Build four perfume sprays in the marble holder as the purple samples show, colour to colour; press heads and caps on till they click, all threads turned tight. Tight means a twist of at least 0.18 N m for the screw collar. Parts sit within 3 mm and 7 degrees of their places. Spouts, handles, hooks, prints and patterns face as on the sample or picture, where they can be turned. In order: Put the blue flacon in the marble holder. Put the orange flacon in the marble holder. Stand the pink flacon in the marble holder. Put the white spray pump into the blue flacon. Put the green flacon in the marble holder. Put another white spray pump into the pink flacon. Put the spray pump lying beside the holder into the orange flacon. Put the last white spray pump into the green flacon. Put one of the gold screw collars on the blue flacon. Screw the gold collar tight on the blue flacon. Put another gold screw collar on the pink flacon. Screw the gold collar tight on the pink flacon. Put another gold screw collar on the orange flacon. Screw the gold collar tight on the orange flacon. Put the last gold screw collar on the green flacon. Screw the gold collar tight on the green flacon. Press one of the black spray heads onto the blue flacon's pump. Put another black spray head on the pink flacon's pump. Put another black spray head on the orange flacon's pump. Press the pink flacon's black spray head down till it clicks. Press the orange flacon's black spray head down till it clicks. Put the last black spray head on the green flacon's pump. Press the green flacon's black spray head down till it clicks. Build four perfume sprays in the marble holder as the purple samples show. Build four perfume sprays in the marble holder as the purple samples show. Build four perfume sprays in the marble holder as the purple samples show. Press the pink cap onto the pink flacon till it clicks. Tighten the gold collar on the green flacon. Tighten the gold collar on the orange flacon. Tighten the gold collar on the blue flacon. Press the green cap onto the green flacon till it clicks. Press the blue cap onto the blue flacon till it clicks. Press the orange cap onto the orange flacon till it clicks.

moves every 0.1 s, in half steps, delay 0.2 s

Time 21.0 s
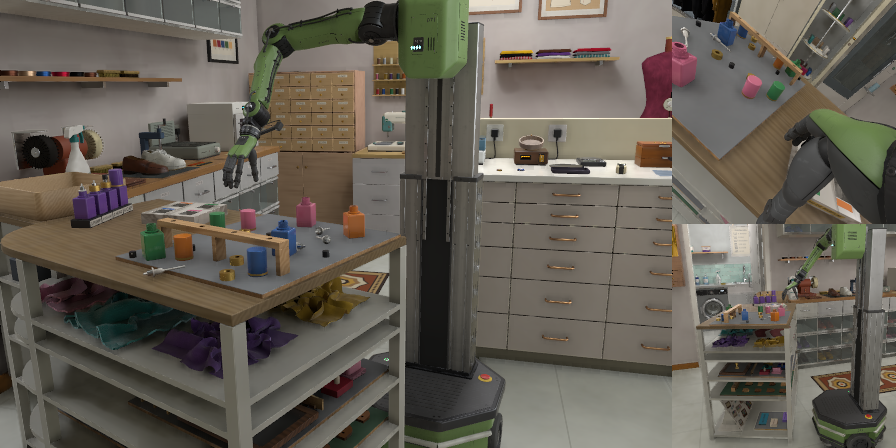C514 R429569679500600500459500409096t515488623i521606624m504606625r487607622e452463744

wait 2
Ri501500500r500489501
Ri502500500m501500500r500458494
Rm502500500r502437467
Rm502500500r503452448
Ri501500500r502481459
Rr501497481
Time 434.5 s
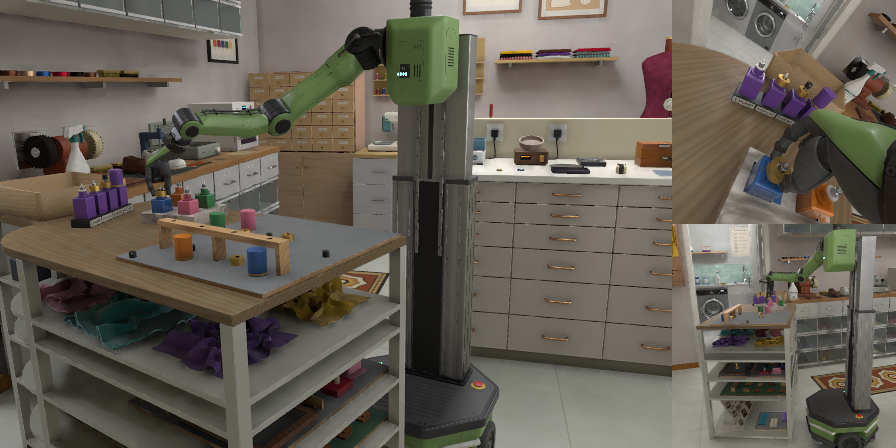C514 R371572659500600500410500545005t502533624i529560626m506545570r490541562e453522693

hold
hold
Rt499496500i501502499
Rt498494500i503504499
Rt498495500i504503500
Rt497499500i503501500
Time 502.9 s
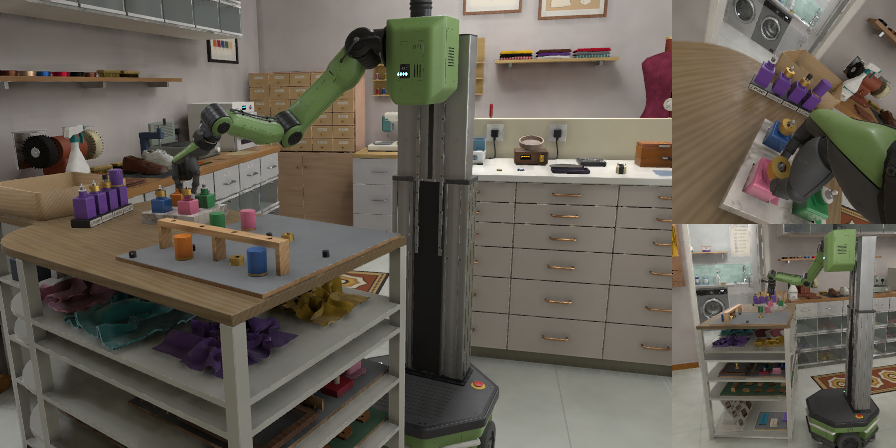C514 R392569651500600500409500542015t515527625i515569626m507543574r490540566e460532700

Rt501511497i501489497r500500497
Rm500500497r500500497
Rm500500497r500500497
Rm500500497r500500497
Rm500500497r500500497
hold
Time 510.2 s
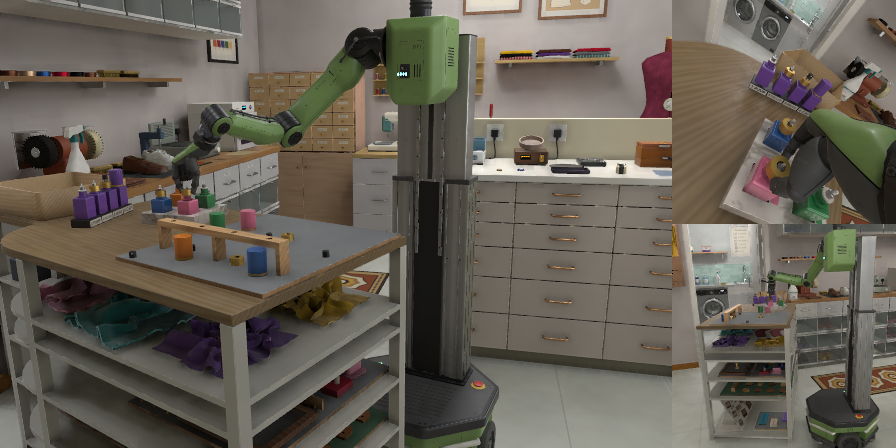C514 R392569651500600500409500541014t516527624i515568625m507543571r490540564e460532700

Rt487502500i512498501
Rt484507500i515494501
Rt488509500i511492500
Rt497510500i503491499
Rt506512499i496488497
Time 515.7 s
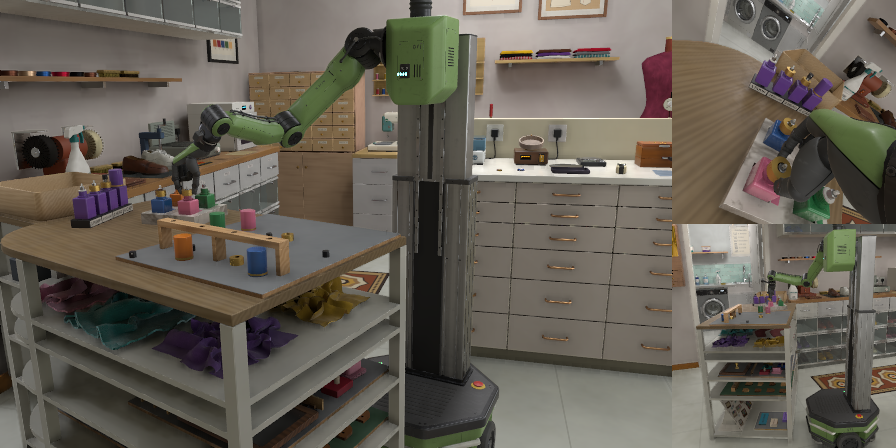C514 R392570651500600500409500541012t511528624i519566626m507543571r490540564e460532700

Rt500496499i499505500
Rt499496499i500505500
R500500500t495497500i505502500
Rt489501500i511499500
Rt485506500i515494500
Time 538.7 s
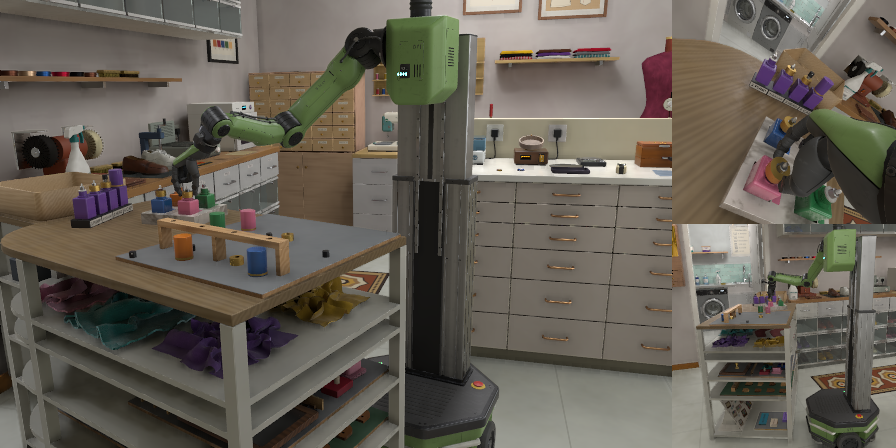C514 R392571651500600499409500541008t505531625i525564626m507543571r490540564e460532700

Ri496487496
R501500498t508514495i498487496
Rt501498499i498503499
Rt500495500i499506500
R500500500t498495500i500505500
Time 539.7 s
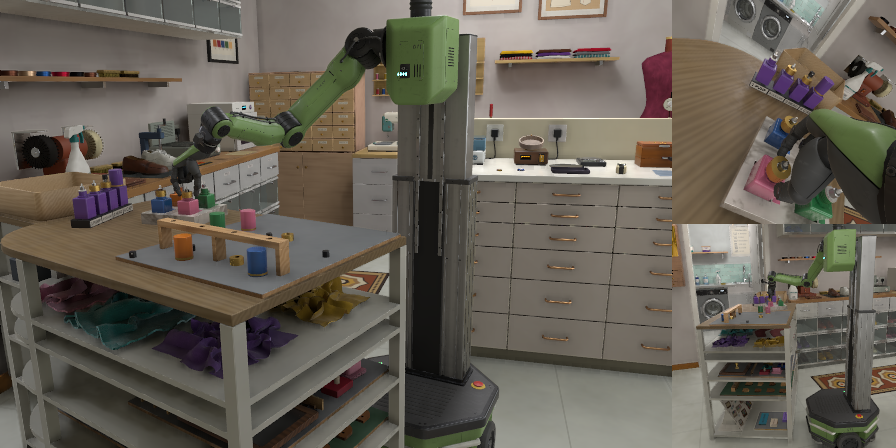C514 R392571651500600499409500541017t505525624i525570625m507543571r490540564e460532700

Rt506512499i496489498
Rt511513498i493487496
Rt512508499i494490497
Ri494490497
Rt511507499i493490497
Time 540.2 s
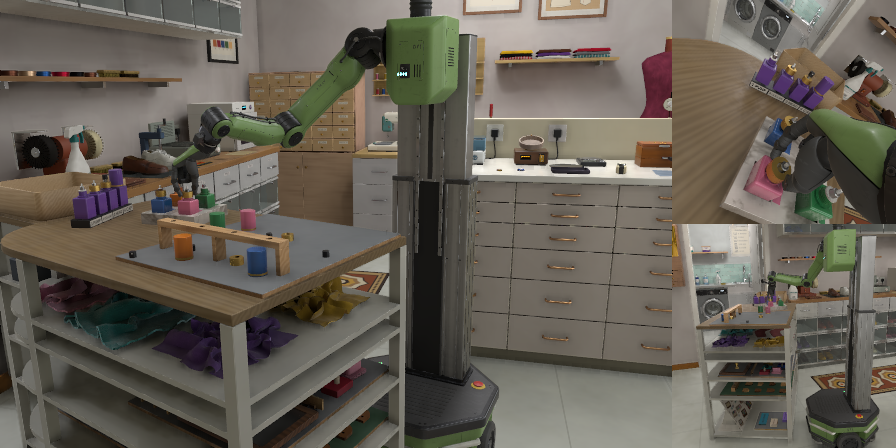C514 R392571651500600499409500541002t501536624i530561625m507543571r490540564e460532700

Rt511508498i492490496
Rt512509497
Rt512510496i493489495
Rt512512496i494488496
Rt512513496i495488496
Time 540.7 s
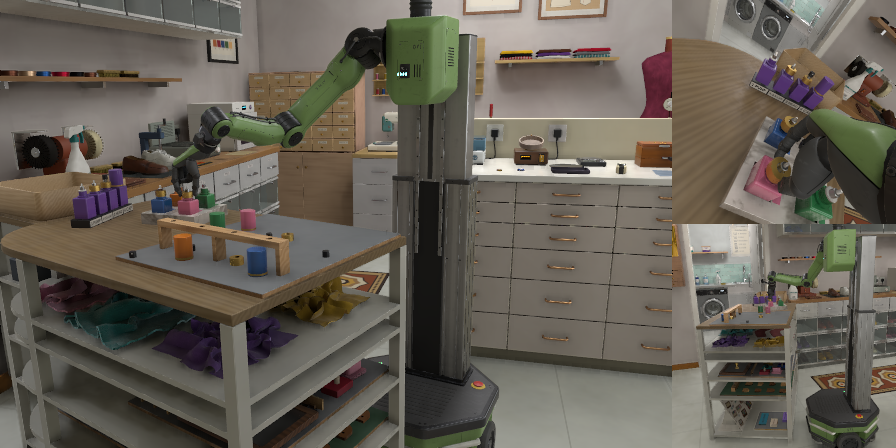C514 R392571651500600499409500541009t506530624i524564625m507543571r490540564e460532700

Ri497487496
Rt503499500i497501500
Rt502496500i499505500
Rt502495500i500505500
Rt497497500i503503500
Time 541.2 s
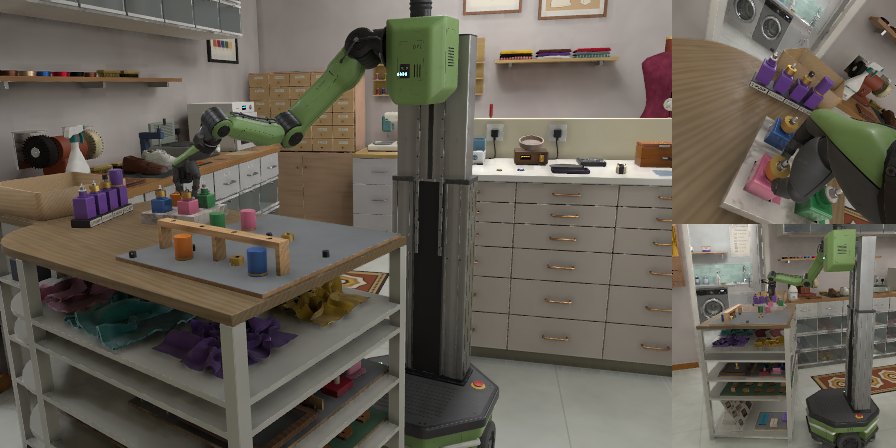C514 R392571651500600499409500541014t514527624i515567625m507543571r490540564e460532700

Rt490501500i509500500
Rt485505500i514495500
Rt486508500i514493500
Rt493509499i507492499
Rt502511499i498490498
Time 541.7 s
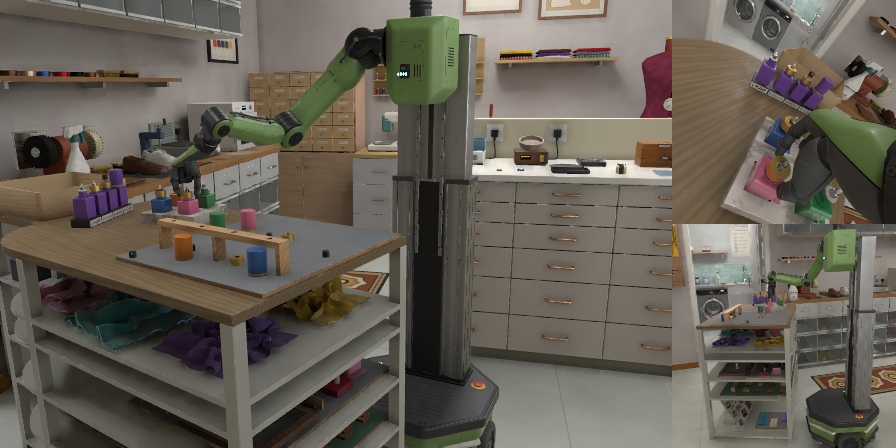C514 R392571651500600499409500541015t502526624i528568625m507543571r490540564e460532700

Rt509513499i493487497
Rt510512498i492487496
Rt511507499i494490497
Rt511507499
Rt512507498i494490496
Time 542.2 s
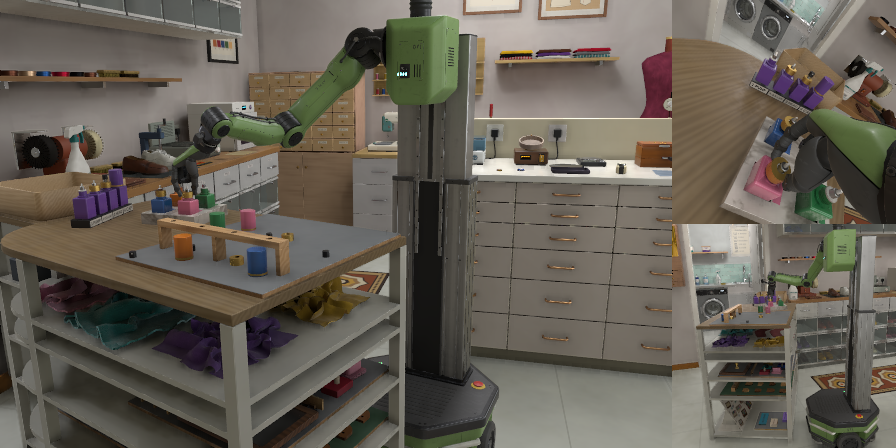C514 R392571651500600499409500541002t500536624i529561625m507543571r490540564e460532700

Rt513508498i493490496
Rt513508497i492490496
Rt514509497
Rt514510497i495489496
R501502498i497491497
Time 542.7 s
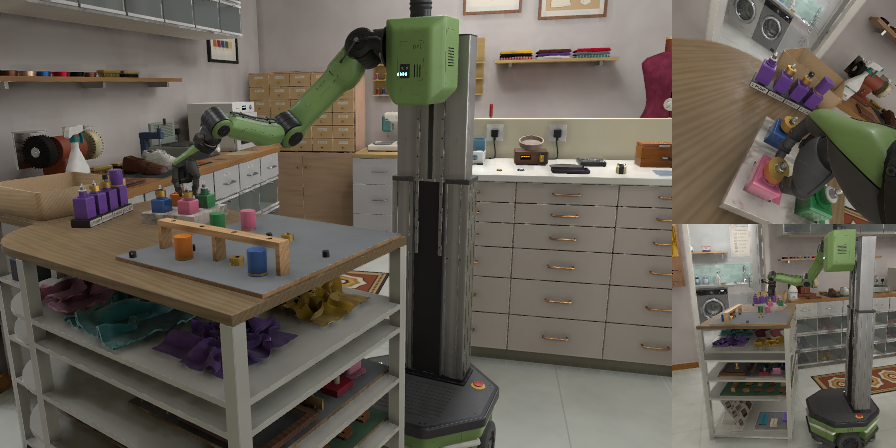C514 R392571651500600499409500541005t507534623i521562625m507543571r490540564e460532700

Rt508508497
Rt503491501i497509501
Rt503488501i498512501
Rt501490501i500511501
Rt494496501i507504501
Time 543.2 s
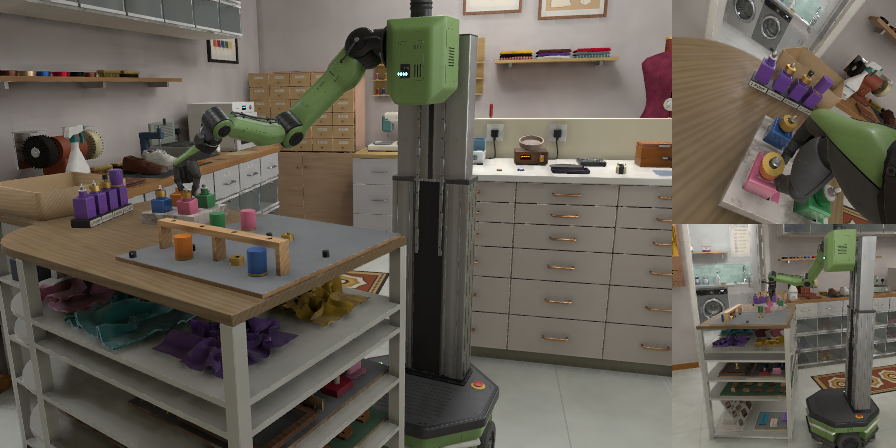C514 R393571652500600500409500541008t513531623i515564624m507543571r490540564e460532701

Rt487502500i513497500
Rt485507500i515493500
Rt490509500i510492500
Rt499510500i502491499
Rt507512499i494488497
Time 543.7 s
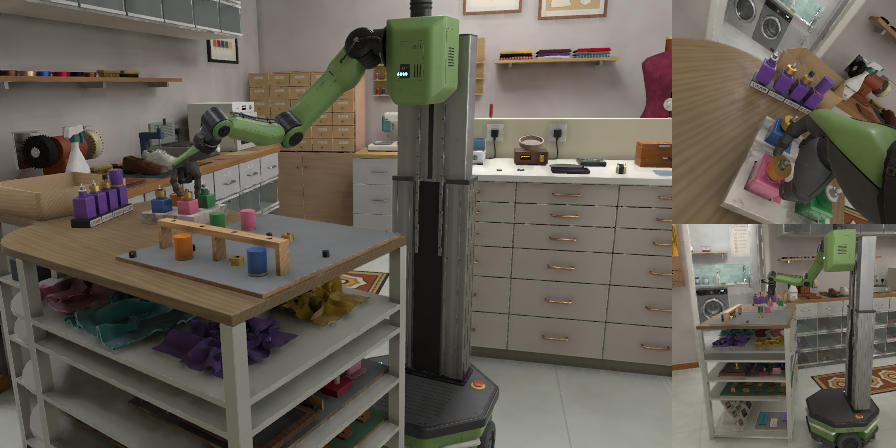C514 R393571651500600499409500541012t499528624i530566625m507543571r490540564e460532700

Rt510513498i492486496
Rt511508499i493490497
Rt511507499
Rt512507499i494490496
Rt512508498i494490496
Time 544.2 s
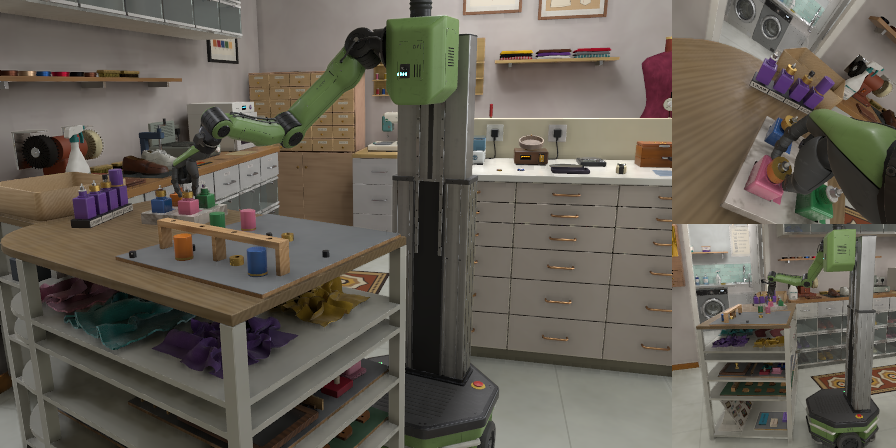C514 R392571651500600499409500541003t501535624i528562625m507543571r490540564e460532700

Rt513509497i493490496
Rt513509497i493490496
Rt514510497i494489496
Rt511509497i496490497
hold
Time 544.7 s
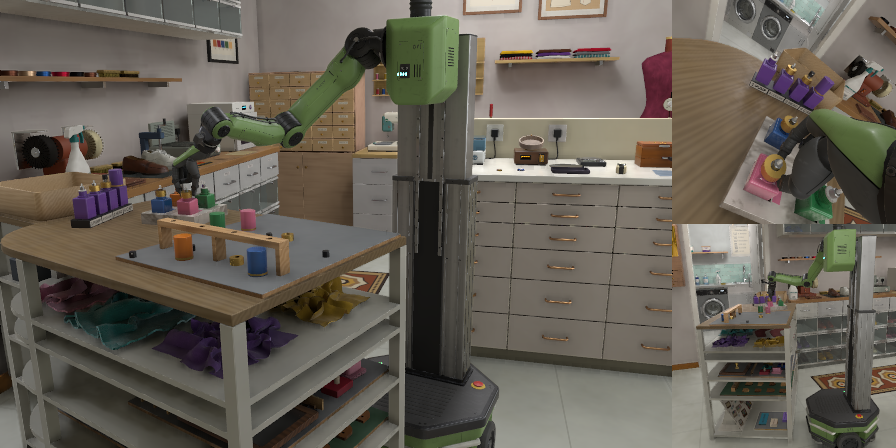C514 R392571652500600499409500541004t509534623i520562625m507543571r490540564e460532701

Rt503492501i497508501
Rt503489501i498511501
Rt502489501i499511501
Rt497495500i504505500
R500500500t489501500i511499500
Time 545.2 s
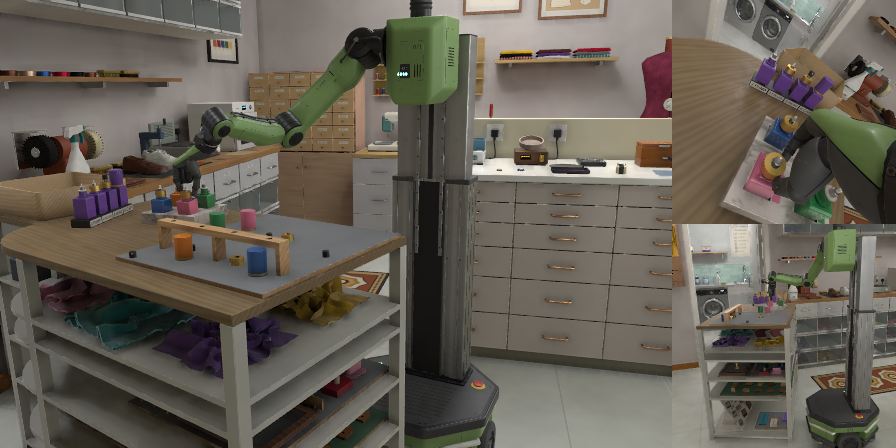C514 R393571651500600499409500541015t514527624i515568625m507543571r490540564e460532701

Rt485506500i515495500
Rt487508500i513493500
Rt495509500i505492500
Rt504511499i497489498
Rt510513499i492486497
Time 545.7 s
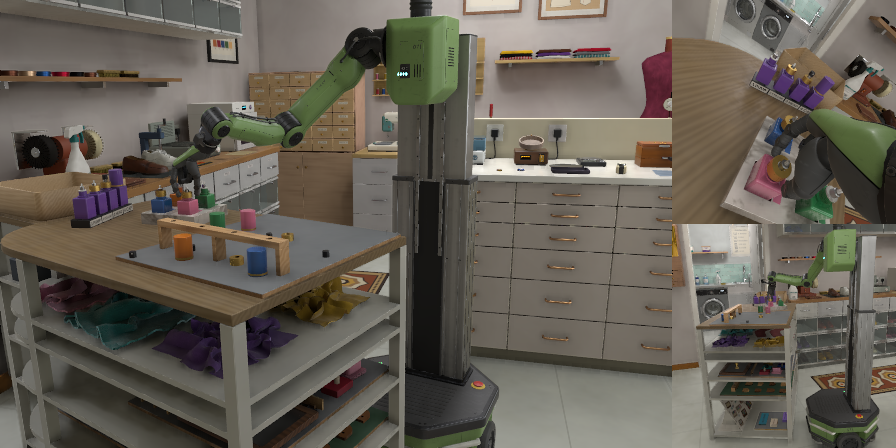C514 R392571651500600499409500541010t498530624i532565625m507543571r490540564e460532700

Rt512508500i493489497
Ri494490497
Rt512508499i494490496
Rt512508498i493490496
Rt513509497i493490496
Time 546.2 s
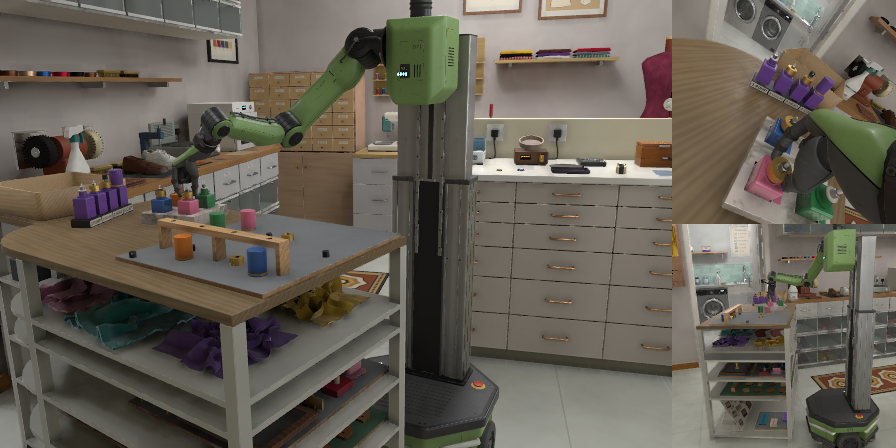C514 R392571651500600499409500541004t501534624i529561626m507543571r490540564e460532700

Rt513509497i493490496
Rt514510497i494489496
Rt514510497i494489496
Rt510509496
Rt504493501i497506501
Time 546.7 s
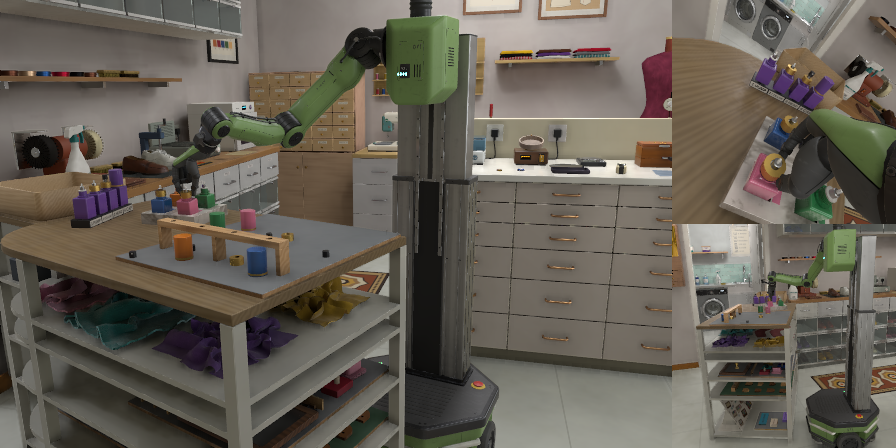C514 R393571652500600500409500541004t510534623i519562625m507543571r490540564e460532700

Rt502490501i498509501
Rt503489501i499511501
Rt499494500i502506500
Rt492499500i509501500
R502500501t486504500i514496500
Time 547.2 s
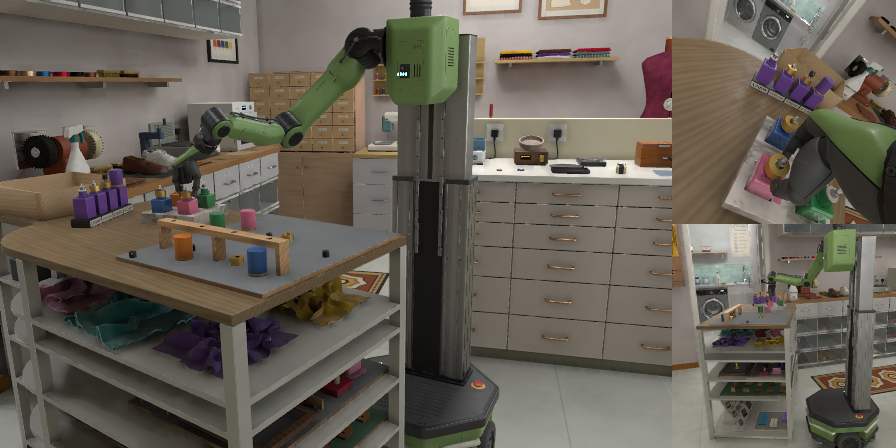C514 R392571651500600499409500541018t515524624i515570625m507543571r490540564e460532700

Rt485508500i514493500
Rt491509500i508492500
Rt501510500i500490499
Rt508513499i493487497
Rt511513498i492487496
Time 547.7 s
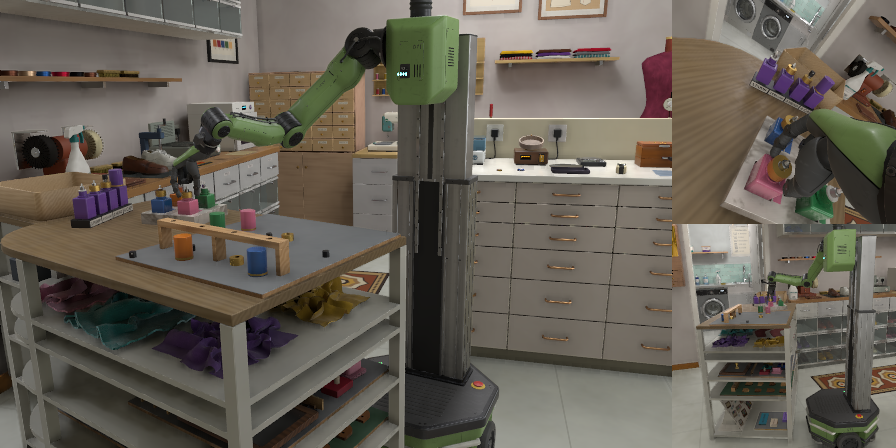C514 R392571651500600499409500541007t497532624i532563625m507543571r490540564e460532700

Rt511508500i493490497
Rt512507499
Rt512507499i494490496
Rt512508498i493490496
Rt513508497i493490495
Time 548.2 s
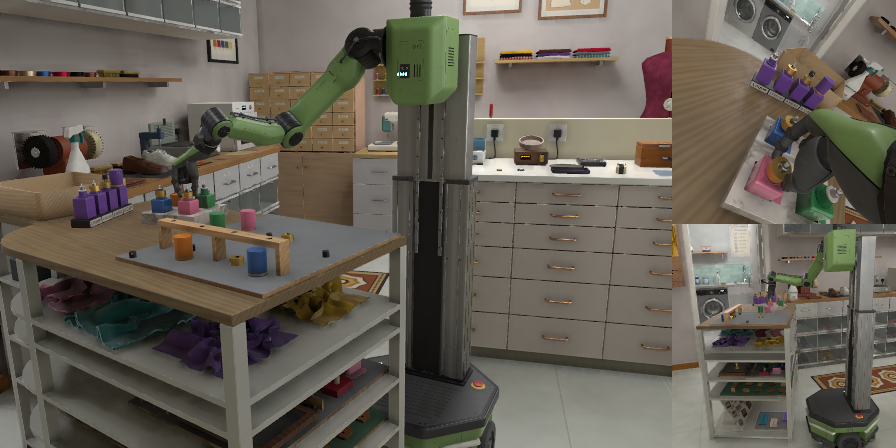C514 R392571651500600499409500541004t502534624i528562626m507543571r490540564e460532700

Rt514509497i494489496
Rt514510497i495489496
Rt510509497i496490497
hold
Rt502492501i498508501
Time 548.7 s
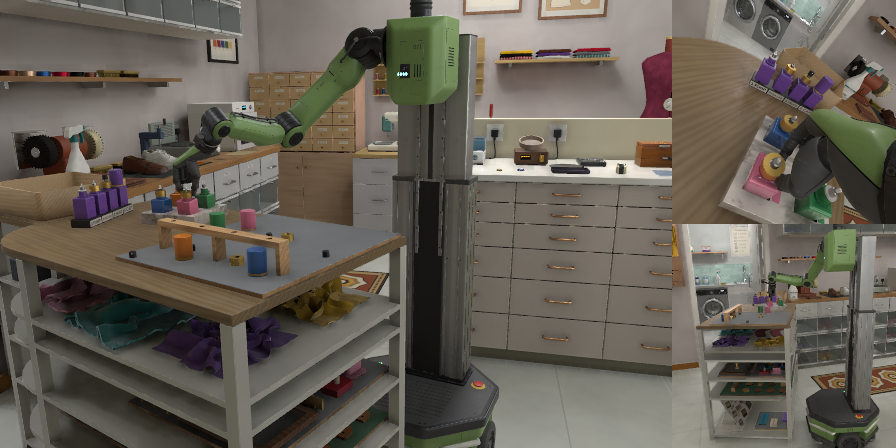C514 R393571652500600500409500541003t511534623i519561624m507543571r490540564e460532701

Rt502489501i499512501
Rt501490501i500511501
Rt495495500i505504500
Rt488501500i511498500
Rt485506500i514493500
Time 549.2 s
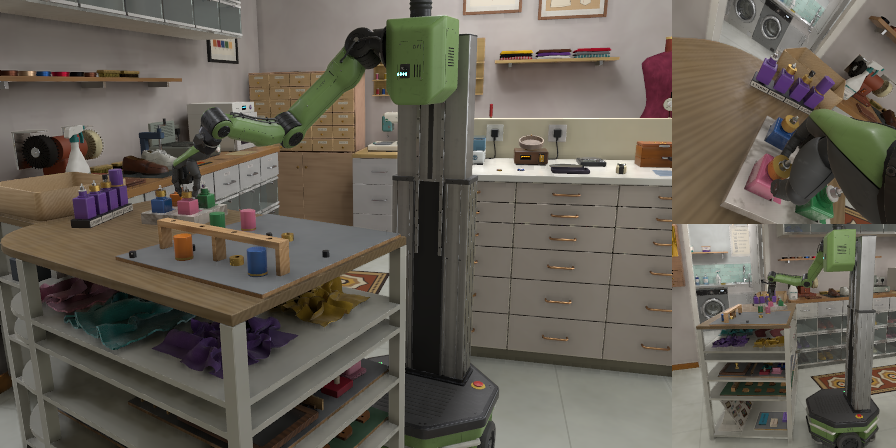C514 R392571651500600499409500541018t513524624i516571625m507543571r490540564e460532700

R500500500t489509500i510492500
Rt497510500i503491500
Rt506512499i496489498
Rt511513498i493486496
Rt512508500i494490497
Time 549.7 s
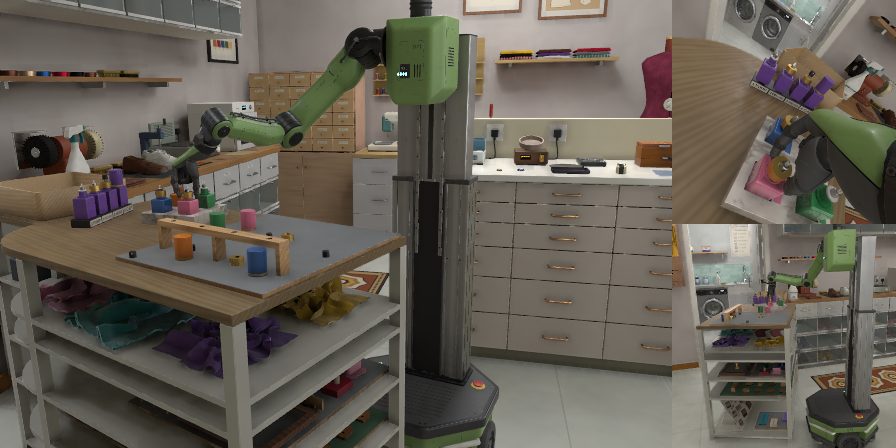C514 R392572651500600499409500541004t498534624i531562625m507543571r490540564e460532700

Rt511507500
hold
Rt510507499
Ri494490496
Rt510507498
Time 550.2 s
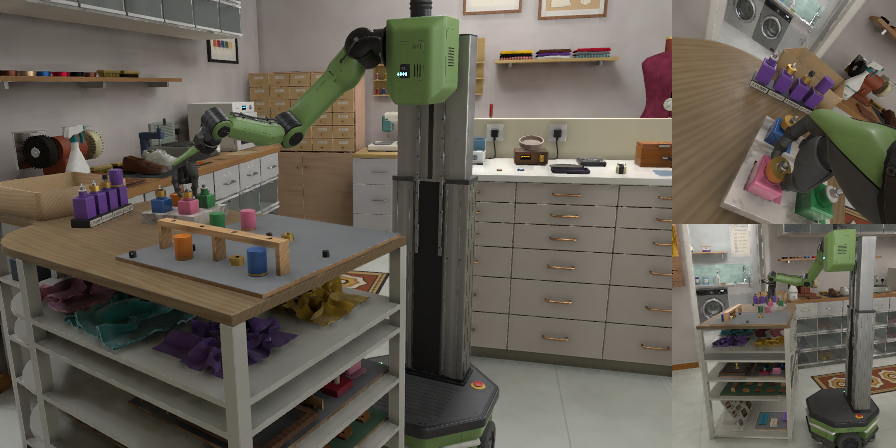C514 R392571651500600499409500541003t502535624i529562625m507543571r490540564e460532700

hold
Rt510508498
Ri496490497
Rt500498500i500501500
Rt498495501i502504500
Rt497495501i503504500
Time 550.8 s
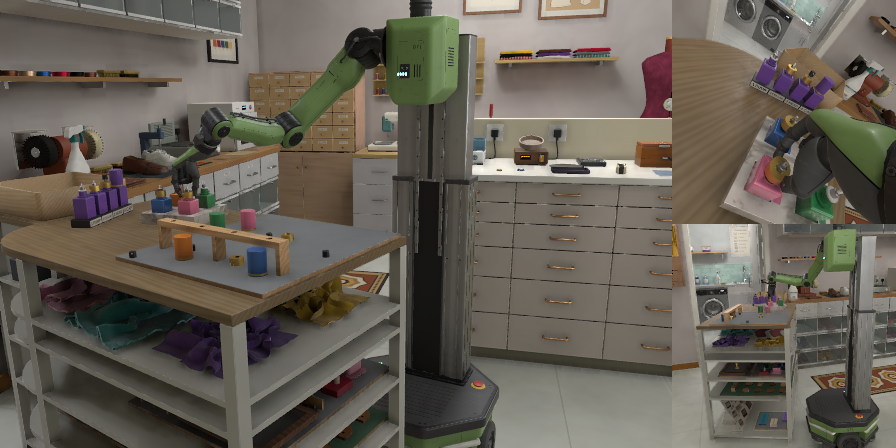C514 R392571651500600499409500541005t503533623i526562625m507543571r490540564e460532700

Rt497497500i503502500
Rt497500500i503499500
Rt497502500i504498500
Rt497503500i503497500
Rt500505500i500496500
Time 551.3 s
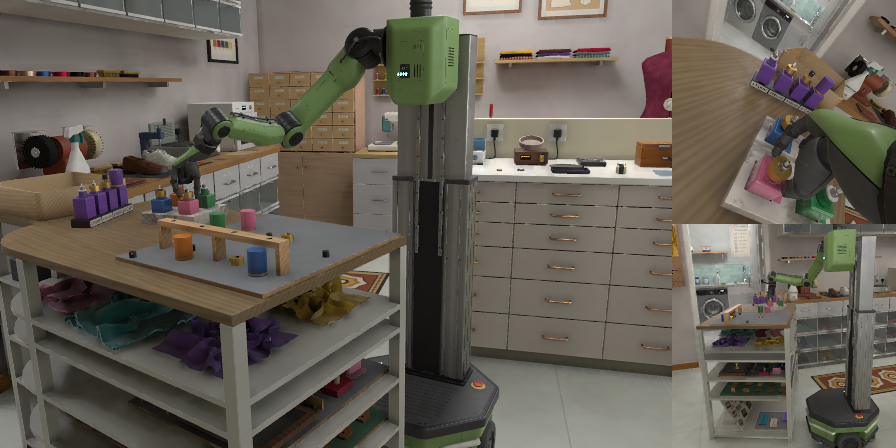C514 R392572651500600499409500541011t499529624i531566625m507543571r490540564e460532700

Rt505508499i495492498
Rt510512499i493488497
Rt511512498i493487496
Rt511507500i494490497
hold
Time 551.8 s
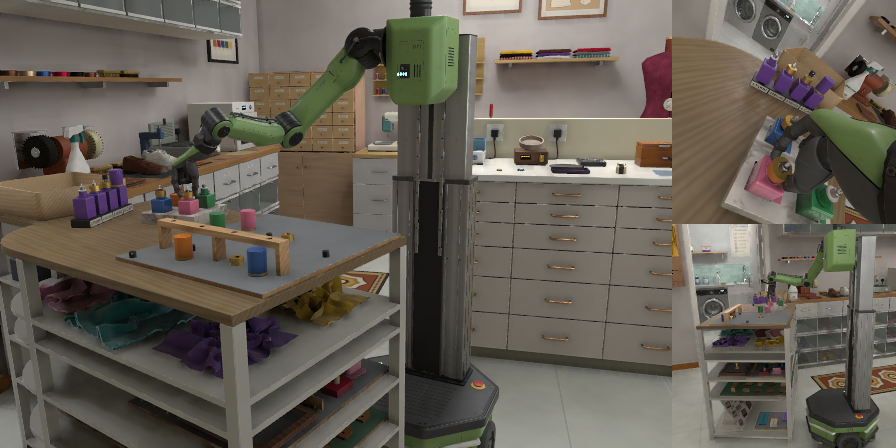C514 R392572651500600499409500541002t500535624i530561625m507543571r490540564e460532700

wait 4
Rt510508499
hold
hold
Rt504507499i497491497
Rt498501500i501498499
Rt495496500i504502500
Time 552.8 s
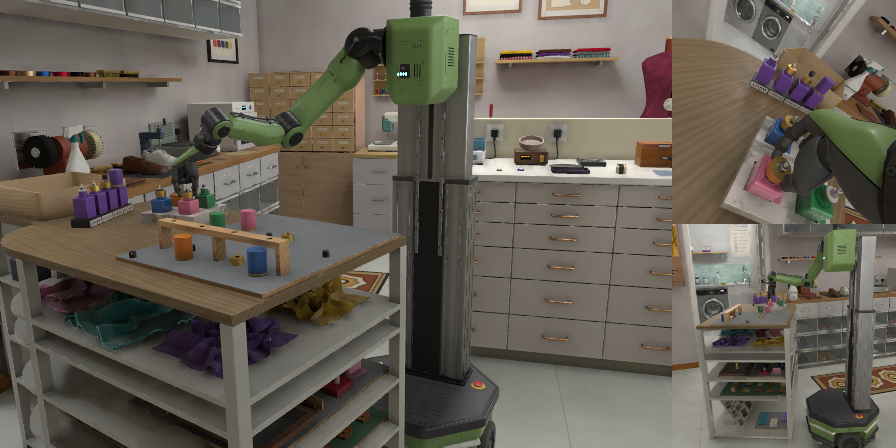C514 R392571651500600499409500541003t502534624i528562626m507543571r490540564e460532700

Rt498495500i501504500
Rt505492500i496507500
Rt512492500i489507500
Rt515494500i486506500
Rt498501500i501499500
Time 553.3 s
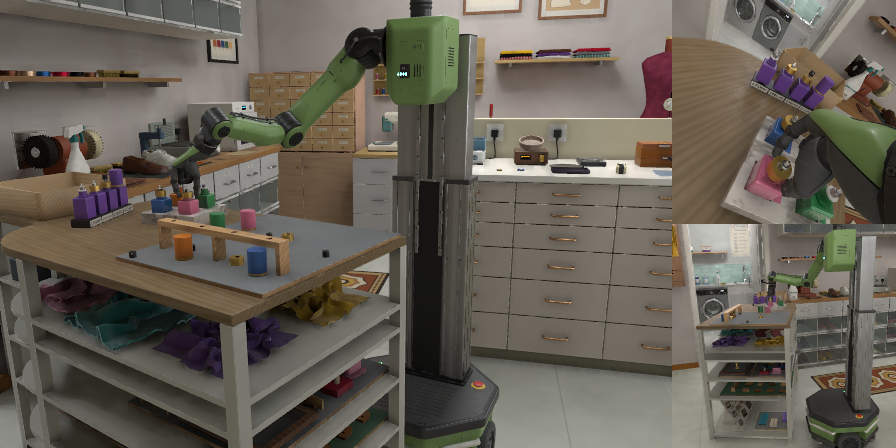C514 R392572651500600499409500541013t502528624i528567625m507543571r490540564e460532700

Rt501499500i498500500m500500502r500500501
Rt505498500i495500500m499500503r500500502
Rr500500502
R500492500t504491500i496507500m500500501
R500476503502504501500t502491500i499508500
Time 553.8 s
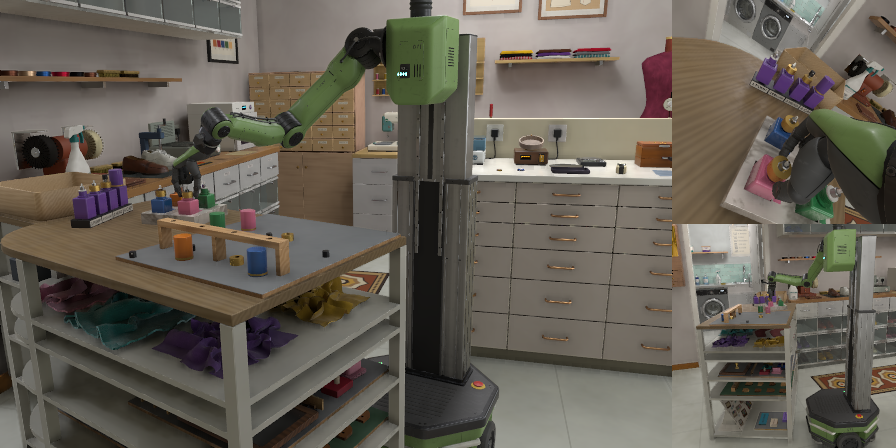C514 R392571651500600499409500541019t512524624i517571626m506543574r490540565e460532700

R502462504502506501500t501493500
R503458502500508500500
R503468500500506500500
hold
R500496500
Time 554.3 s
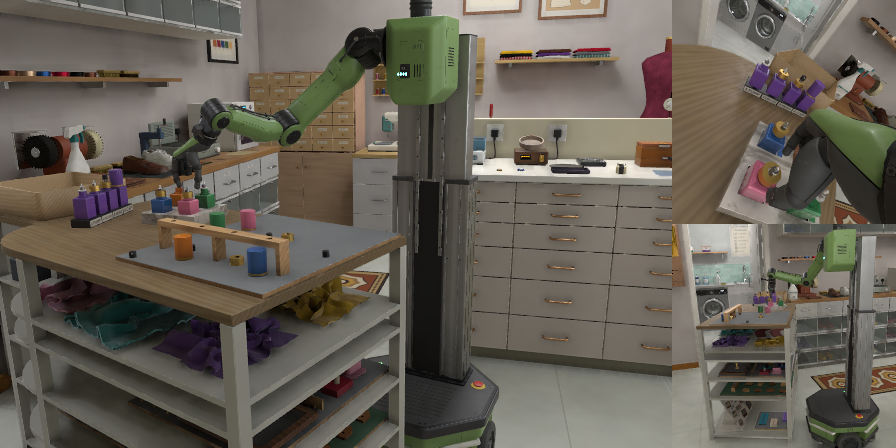C514 R393564652499600500411500545032t515514624i515579626m506543574r490540566e459531700

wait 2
Rt500499500i500502500m500500501
Rt500494501i502509501m499501512
Rt500485501i505518501m498512533
Rt500478499i506521499m499542546
Rt500481497i507516497m501555534
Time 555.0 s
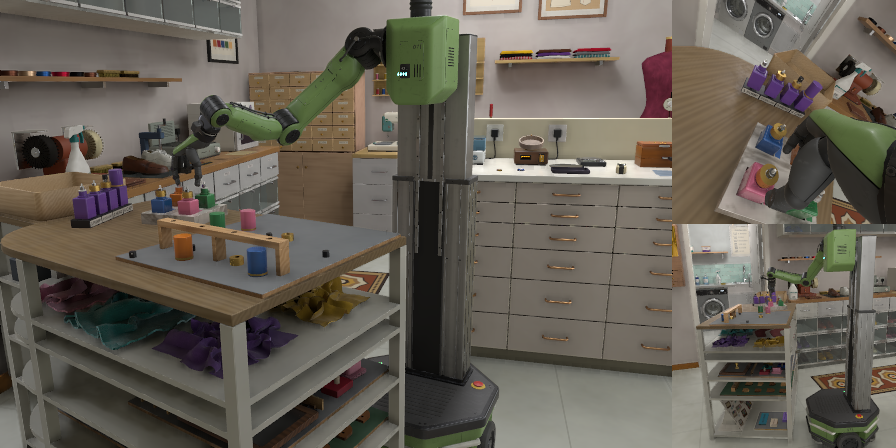C514 R393563652499600500411500546040t515510625i516586627m506543583r490540566e458530700

Rt500489498i504508498m502548515
Rm501525502
hold
hold
R501502498501496498500t500511501i500491501m500492500
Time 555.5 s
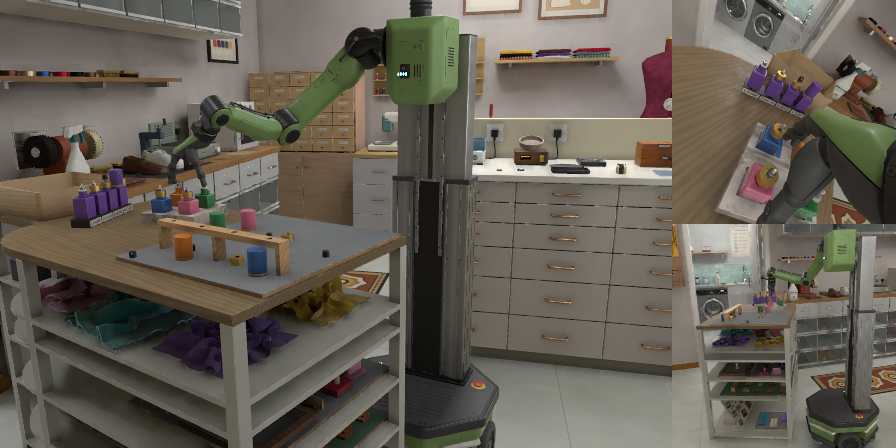C514 R393563652499600500411500546096t515488623i523605625m506605626r490540566e458530700

R500506497504492498500i500488501m500488500
R500508497505490496500t500514501i500488500m500488500
R500508497504490498500t500512500i500489500m500488500
R500508497504490498500t500512500i500489500m500488500
R501508498504490498500t500512500i500488500m500488500
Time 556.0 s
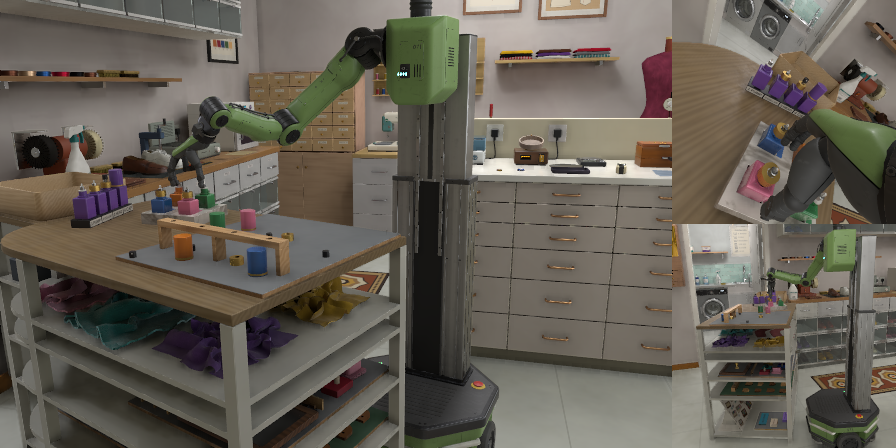C514 R393565651501600503409500541075t515502625i523591625m506593625r490540566e459530699

R501508498504490498500t500512500i500489500m500488500
R501508498503490500500t500510500i500490500m500489500
R498508499503490500500t500502500i500495500m500495500
R498508499503490500500t500502500i500497500m500496500
R500508500504490498500m500499500
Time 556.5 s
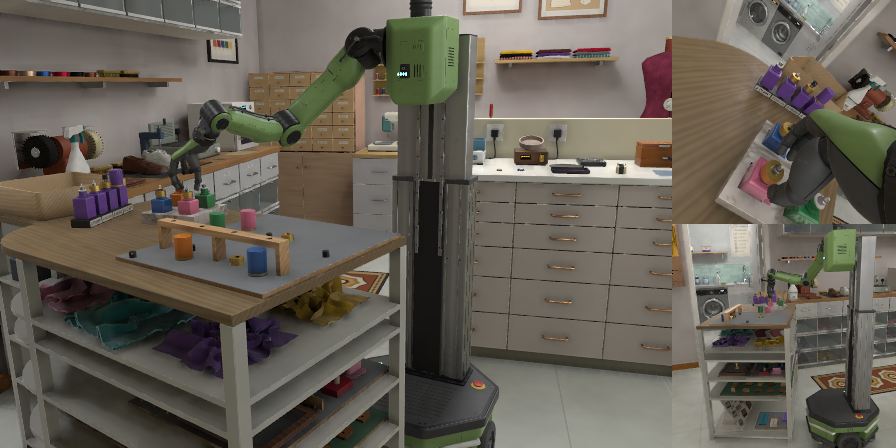C514 R393567651502600506405500533039t515520625i523574626m506574626r490540566e459531699

R501508498504490498500t500506499i500496499m500496499r500500499
R501508498504490498500t500502500i500498500m500499500r500499500
R501510498503490500500i501500500r500500501
R500510500504490501500r500500501
R500508500504490501500i500501500
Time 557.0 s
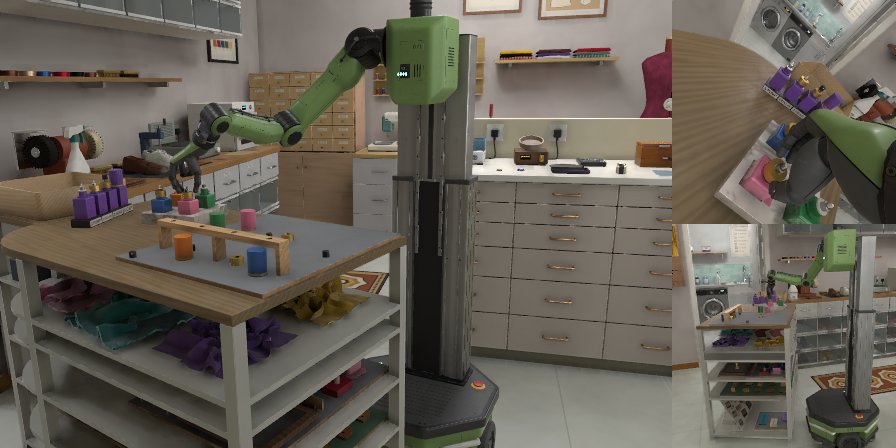C514 R393569651503599510403500524033t515523624i523570625m506571625r490540566e460531699

R500508500506490499500
R501508498504490498500
R501506498503490500500
R501502498503490500500
R500500500503494500500
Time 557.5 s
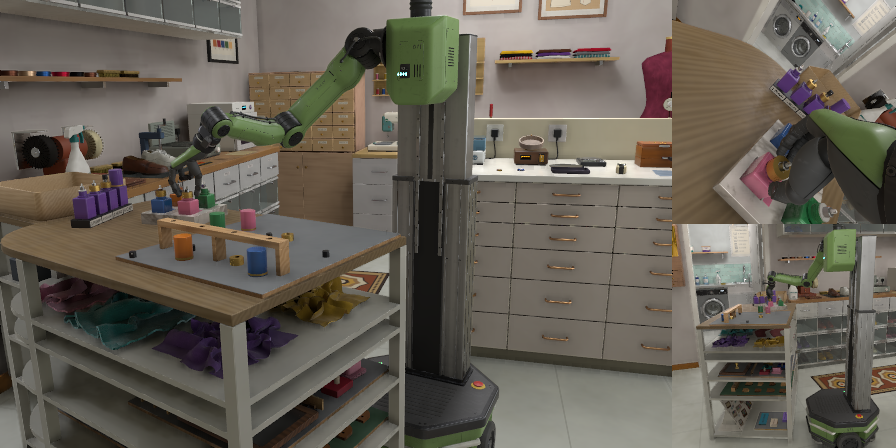C514 R393571651502599514401500515034t515522625i524571625m506571625r490540566e460532700

hold
hold
hold
R500500497
R499500494
hold
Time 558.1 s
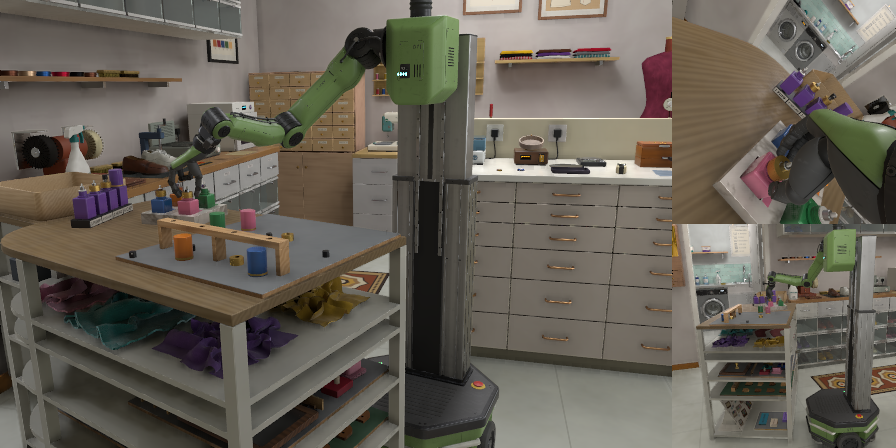C514 R393571651502599515401500512034t515522625i524571625m506571625r490540566e461532700

R501500498499498502500
hold
R500500500500500500500
hold
hold
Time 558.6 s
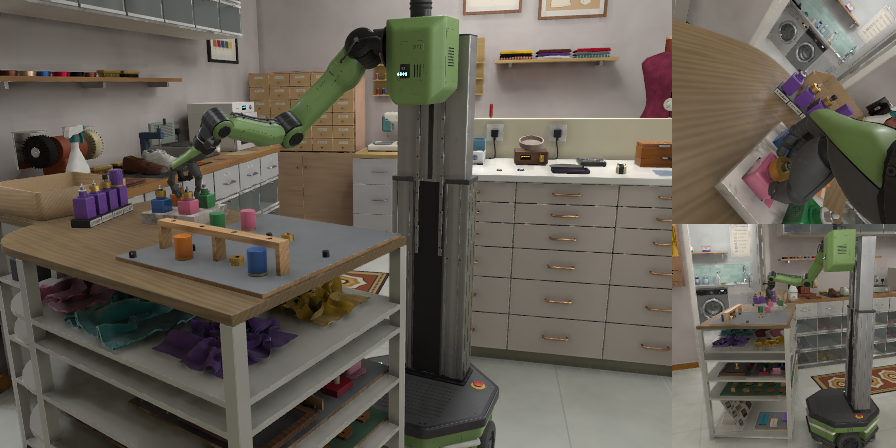C514 R392571650501599515401500511034t515522625i524571625m506571625r490540566e461532700

Rt500505500i500496500m500495500
Rt500512500i500488500m500489500
Rt500508498i500496499m500496498r500500499
Rt502518494i499493497m500493496r500500497
Rt503529488i498489495m500488493
